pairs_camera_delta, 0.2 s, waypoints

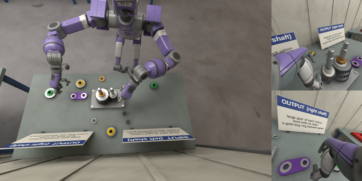R -486 -11 882, 15 46 88, -52 79 -32, 27, tips 16 18 107, 16 76 107, 6 43 74, -10 40 66. L -107 27 845, -53 20 82, 21 -91 36, 27, tips 16 -18 107, 16 -76 107, 7 -43 74, -10 -40 66. Base. Camera 944, 6 -35 -93

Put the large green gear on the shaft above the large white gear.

R: position x=-105 y=-1 z=+16 rotation rx=+3.6 ry=-5.5 rz=+4.4 grip=-1 thumb thumb_x=+0 thumb_y=-1 thumb_z=+0 index index_x=+0 index_y=+0 index_z=+0 middle middle_x=+0 middle_y=+0 middle_z=-1 ring ring_x=+0 ring_y=+0 ring_z=-1 | L: position x=+1 y=-1 z=+0 grip=+1 thumb thumb_x=+0 thumb_y=+1 thumb_z=+0 index index_x=+0 index_y=+0 index_z=+0 middle middle_x=+0 middle_y=+0 middle_z=+0 ring ring_x=+0 ring_y=+0 ring_z=-1 | base forward=+0 left=+0 turn_left=+0.0
